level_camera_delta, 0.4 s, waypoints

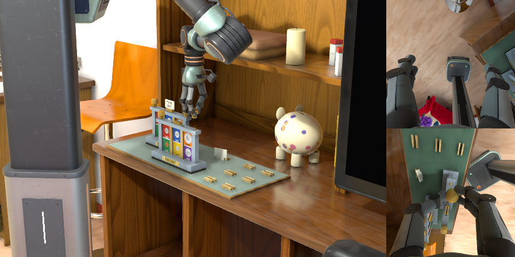R 4 530 1943, 0 100 0, -62 0 -79, 14, tips 0 -16 144, 12 15 146, -12 16 146. L -498 457 2286, 0 100 0, 100 0 -7, 126, tips 0 75 145, 12 -74 147, -12 -74 147. Base. Camera 741, 0 29 96, 100 0 0

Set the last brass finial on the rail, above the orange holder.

R501506500500428500486t500527484i500477489m500476489 L500500500 B500500500
